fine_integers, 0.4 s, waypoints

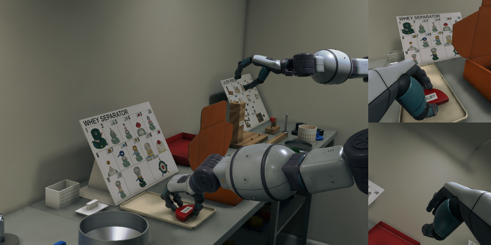R 739 -238 354, 67 -5 -74, 74 -6 67, 36, tips 21 30 154, 30 86 154, 6 86 154. L 710 369 31, 6 -46 -89, -99 9 -11, 45, tips 22 -25 153, 30 -87 154, 6 -95 155. Base. Camera 165 1702 645, 38 -89 -23, -91 -40 5
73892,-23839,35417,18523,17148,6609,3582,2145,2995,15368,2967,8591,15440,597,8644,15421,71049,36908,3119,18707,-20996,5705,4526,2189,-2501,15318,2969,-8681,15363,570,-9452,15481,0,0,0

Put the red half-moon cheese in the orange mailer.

73896,-23836,35420,18523,17146,6613,3629,2159,2963,15375,2964,8613,15444,600,8665,15429,71007,36888,5823,18703,-20995,5676,2991,2114,-3312,15208,2955,-8596,15311,578,-8664,15359,-1,1,1
